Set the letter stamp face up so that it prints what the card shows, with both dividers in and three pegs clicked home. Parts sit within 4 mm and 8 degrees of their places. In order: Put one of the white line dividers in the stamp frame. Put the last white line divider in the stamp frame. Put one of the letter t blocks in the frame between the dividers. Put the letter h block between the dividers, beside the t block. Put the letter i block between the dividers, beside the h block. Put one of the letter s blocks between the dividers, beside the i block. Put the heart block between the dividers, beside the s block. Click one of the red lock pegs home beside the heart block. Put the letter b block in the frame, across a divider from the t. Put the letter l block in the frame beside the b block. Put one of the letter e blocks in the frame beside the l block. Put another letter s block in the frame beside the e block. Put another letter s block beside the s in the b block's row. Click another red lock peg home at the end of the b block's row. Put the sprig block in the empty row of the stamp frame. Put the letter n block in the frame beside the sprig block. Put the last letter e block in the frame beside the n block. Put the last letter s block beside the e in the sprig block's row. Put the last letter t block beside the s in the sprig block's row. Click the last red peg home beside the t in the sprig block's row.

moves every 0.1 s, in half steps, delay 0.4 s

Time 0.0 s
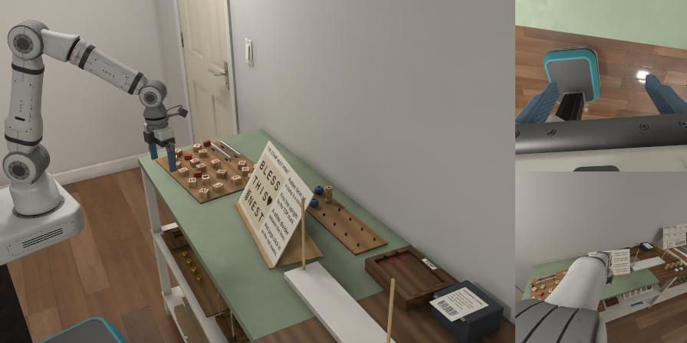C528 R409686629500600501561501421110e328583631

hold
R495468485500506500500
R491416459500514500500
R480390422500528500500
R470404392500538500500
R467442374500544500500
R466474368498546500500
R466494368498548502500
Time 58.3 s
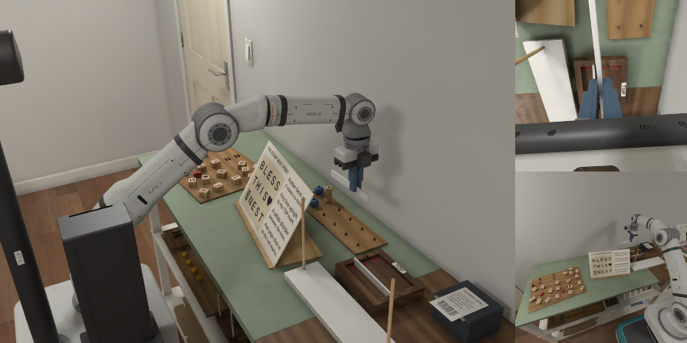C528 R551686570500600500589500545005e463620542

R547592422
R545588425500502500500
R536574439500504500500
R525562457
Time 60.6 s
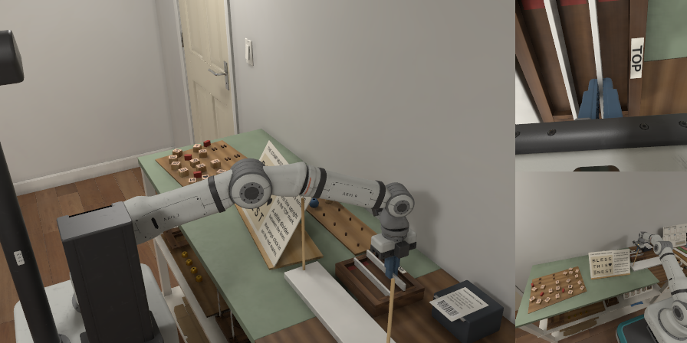C528 R571732539500600500592500540005e481651528

R500502498
R502502500
hold
hold
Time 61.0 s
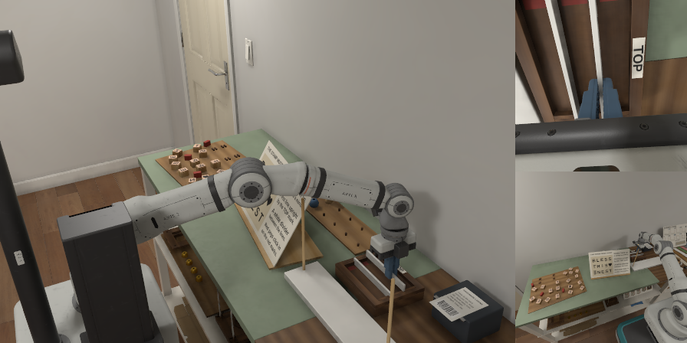C528 R571732538500600500592500540005e481650527

hold
hold
R502502500
R500508500
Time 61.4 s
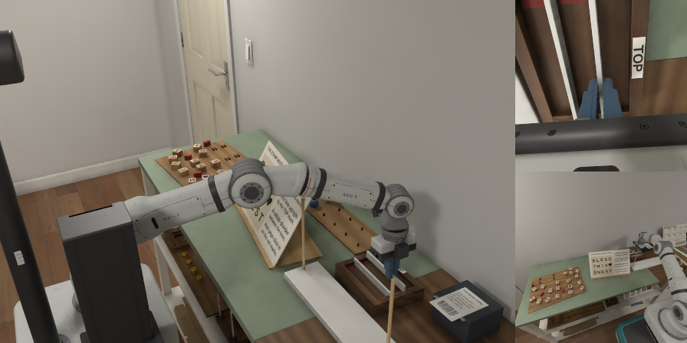C528 R571733538500600500592500540005e481651527

R500512500
R500512500
hold
hold
hold
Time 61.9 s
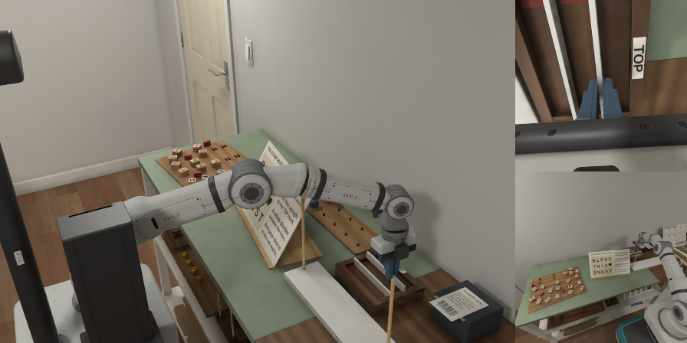C528 R571734538500600500592500540005e481651527

R500500502500500500531
hold
R500500500
hold
hold
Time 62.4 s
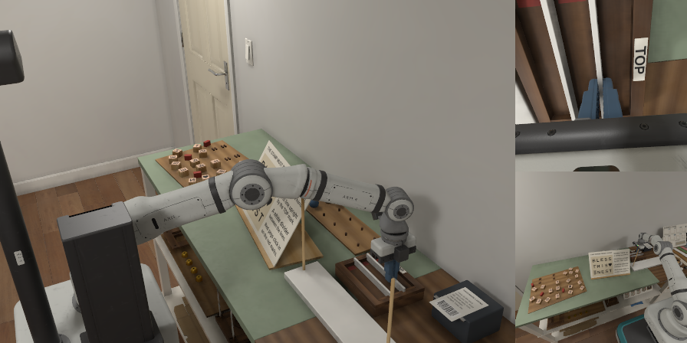C528 R571735538500600500592500540005e482652527

hold
R500492500
R500468500
R497444505
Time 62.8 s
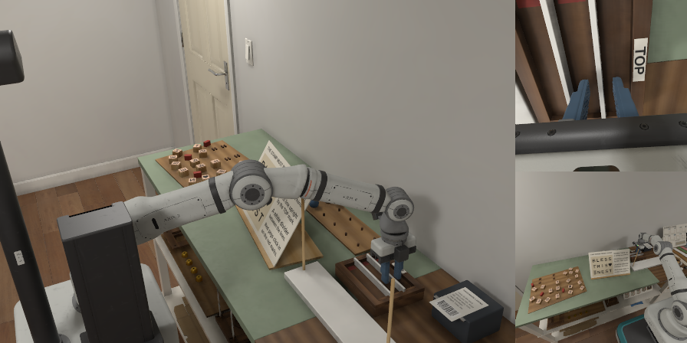C528 R571735538500600500592500540033e482652527

R488432523500502500500
R476438545500506500500
R460450574500508500500
R449458590500510500500
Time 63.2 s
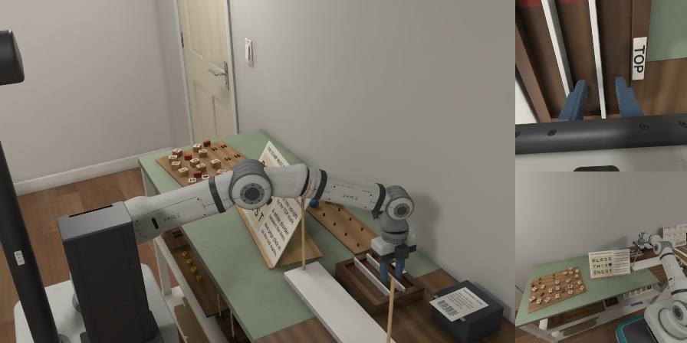C528 R571733538500600500592500540036e481651527

R445454601500512500500
R445444601500512500500
R447436601500512500500
R447436599500512502500
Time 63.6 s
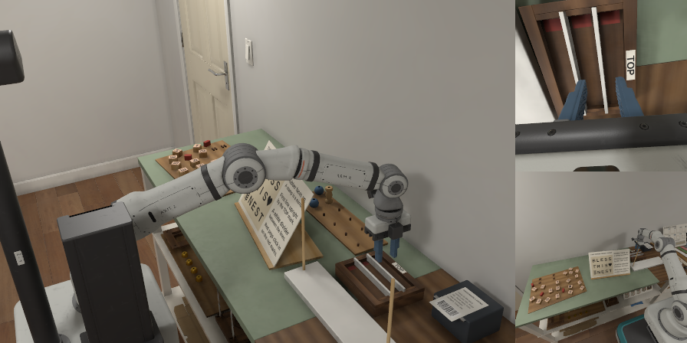C528 R567720546500600500593500537036e477640531

R445436599500512502500
R445438599500512500500
R445434601500512500500
R445436601500512500500
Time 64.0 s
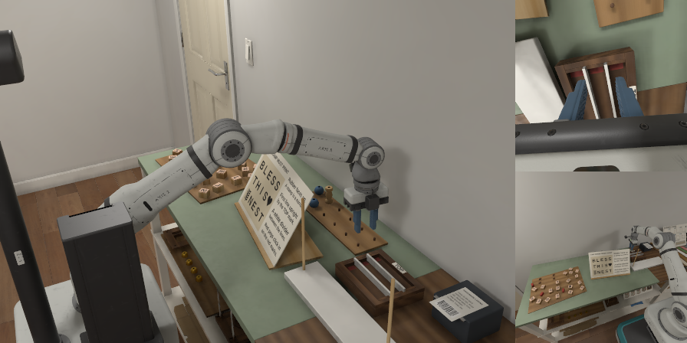C528 R556710567501600500596499529036e469629541

R447438601500512502500
R445436599502512502500
R445436599502512500500
R448440595500510500500
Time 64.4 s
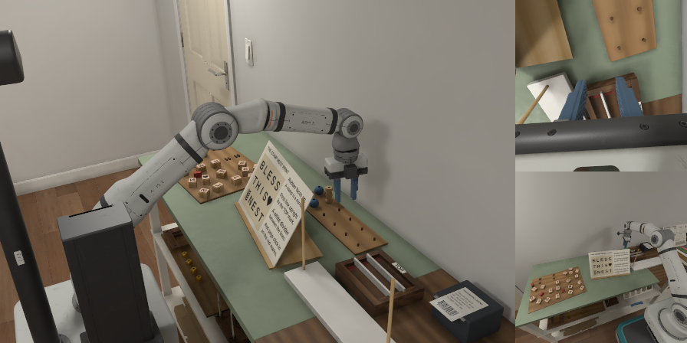C528 R544697587501600499598499520036e461622550

R459452576500508500500
R473468554500506502500
R486484525
R496494509
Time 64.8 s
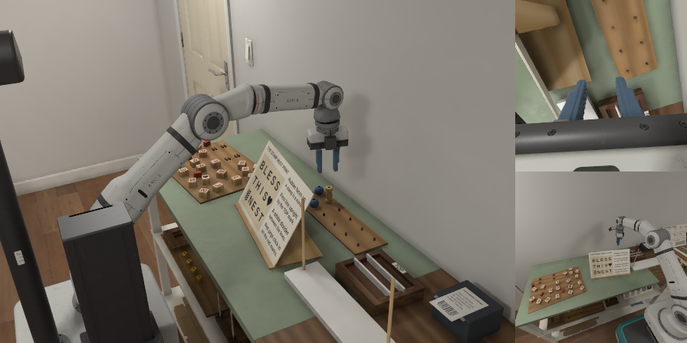C528 R533684607500600500599500512036e454619558

hold
R500500500
hold
B502500500
